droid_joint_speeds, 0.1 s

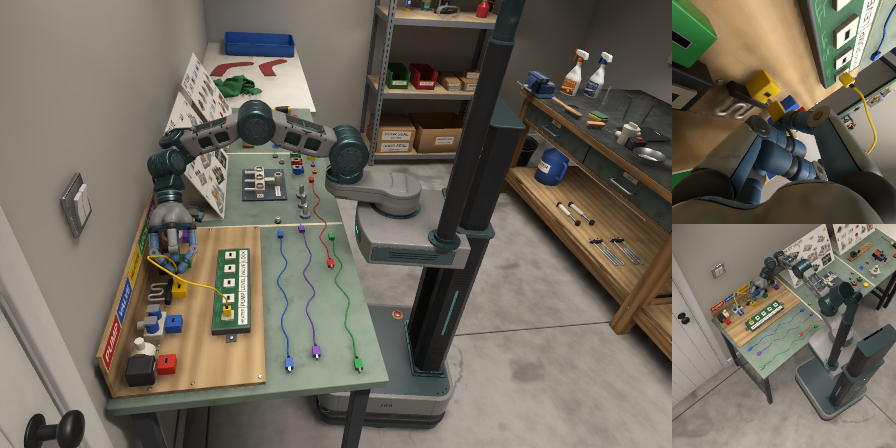R joints 5 -15 64 55 -69 40 -42, 631 321 95, -20 70 -69, -24 65 72, 0, tips 0 21 129, 10 0 157, 0 -19 96, -9 0 157. Torso joints 585. Base. Camera 292 1101 834, -4 -80 -59, -100 -1 8

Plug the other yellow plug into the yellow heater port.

[-0.06, 0.08, 0.12, -0.10, -0.03, 0.02, 0.02, 1.00, 0.000, 0.000, 0.000, 0.000, 0.000, 0.000, 0.000, 0.000, 0.000, 0.000, 0.000, 0.000, 0.000, 0.000, 0.000, 0.00]
